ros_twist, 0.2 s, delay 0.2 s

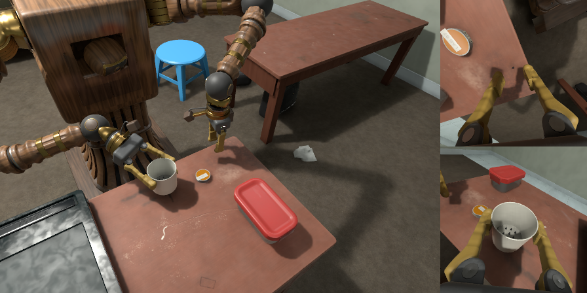R 478 2 80, 81 48 -34, 51 -86 0, 73. L 433 209 45, 0 0 -100, -98 18 0, 37. Camera 930 -143 660, -56 41 -72, 56 83 5

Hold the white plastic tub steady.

right_twist: {linear: {x: -0.158, y: 0.112, z: -0.001}, angular: {x: -0.03, y: -0.03, z: 0.06}}
right_gripper: {position: 0.063}
left_twist: {linear: {x: -0.001, y: -0.002, z: -0.004}, angular: {x: 0.00, y: 0.00, z: -0.66}}
left_gripper: {position: 0.037}
